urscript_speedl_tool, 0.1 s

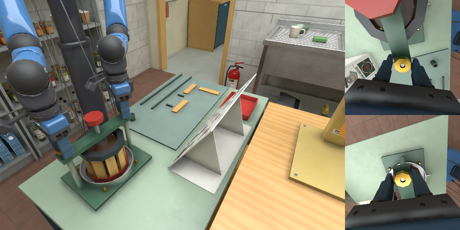R -313 414 397, 0 100 0, -80 0 61, 43. L -179 415 581, 0 100 0, -50 0 87, 43. Base. Camera 1420, -1 60 80, 100 1 0

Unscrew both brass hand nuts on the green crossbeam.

speedl(in_tool([0.000, 0.000, 0.000, 0.01, 0.00, 1.99]), a=5) # right
rq_move(137) # right
speedl(in_tool([0.000, 0.000, 0.000, 0.01, 0.00, 1.98]), a=5) # left
rq_move(137) # left
set_base([0.000, 0.000, 0.00])
